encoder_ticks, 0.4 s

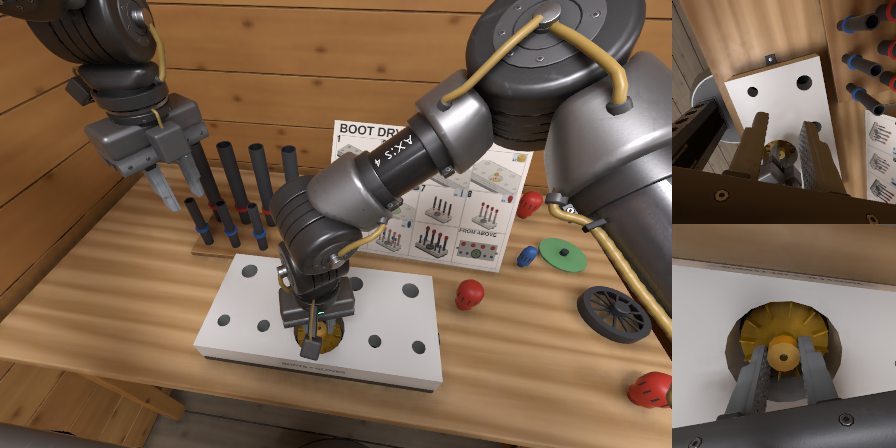R joints 113 -19 -117 110 -50 10 -164, 349 73 68, 0 1 -100, -34 94 1, 26. L joints 143 39 -117 125 -74 37 54, 411 270 307, 0 0 -100, 88 -47 0, 28. Torso joints 702. Base. Camera 130 12 578, 68 10 -73, 14 -99 0
3339,1837,712,3295,1480,2160,186,26,3676,2488,717,3473,1206,2472,2660,28,702,0,0,2048

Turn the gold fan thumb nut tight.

3305,1848,747,3287,1420,2150,567,19,3676,2488,717,3473,1206,2472,2660,28,702,0,0,2048
